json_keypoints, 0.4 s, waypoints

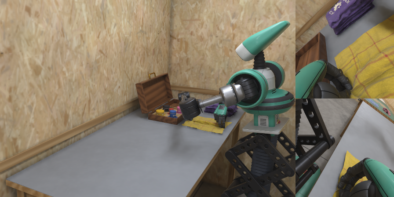R 253 -78 14, -10 -1 -100, -9 100 0, 0, tips 14 44 122, 23 56 124, 5 55 123, -10 43 56, -22 42 51. L 477 -48 14, 2 -4 -100, -17 98 -5, 0, tips 16 -46 122, 23 -55 124, 7 -49 122, -10 -42 56, -22 -42 51. Base. Camera -377 1721 690, 54 -80 -26, -82 -57 2
{"right": {"points": [264.1, -77.7, 133.1, 253.5, -88.3, 13.6, 251.7, -68.4, 13.7], "thumb": [14.1, 43.8, 122.3], "index": [22.8, 55.5, 124.1], "middle": [4.9, 55.3, 123.4], "ring": [-9.9, 42.7, 56.1], "little": [-21.9, 41.9, 51.1]}, "left": {"points": [474.6, -42.7, 133.6, 475.7, -38.2, 13.2, 479.1, -57.9, 14.2], "thumb": [15.7, -46.1, 121.6], "index": [23.3, -54.8, 124.3], "middle": [6.6, -49.2, 122.3], "ring": [-9.7, -42.5, 56.2], "little": [-21.8, -42.0, 50.8]}, "base": [0.0, 0.0, 0.000]}

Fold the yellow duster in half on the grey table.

{"right": {"points": [264.9, -78.1, 129.9, 254.0, -89.1, 10.4, 252.3, -69.2, 10.4], "thumb": [19.3, 70.1, 108.1], "index": [20.5, 42.8, 118.7], "middle": [5.0, 42.6, 117.1], "ring": [-10.0, 42.2, 55.6], "little": [-21.3, 41.4, 51.2]}, "left": {"points": [474.5, -31.5, 129.2, 473.8, -17.2, 8.5, 480.2, -55.0, 10.1], "thumb": [14.7, -27.4, 124.4], "index": [23.4, -64.5, 125.4], "middle": [6.2, -64.1, 125.2], "ring": [-9.7, -40.0, 65.7], "little": [-20.7, -39.4, 57.0]}}
